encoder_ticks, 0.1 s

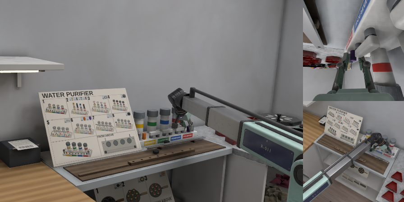R joints 15 94 194 194 -34 -71 59, 916 -361 57, 22 -60 -77, 94 34 0, 27. Torso joints 546. Base. Camera -327 943 495, 75 -64 -17, -64 -77 6
2222,3114,194,194,1665,1236,2722,27,546,0,0,2048

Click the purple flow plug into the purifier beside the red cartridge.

2222,3119,194,194,1666,1232,2719,27,546,0,0,2048
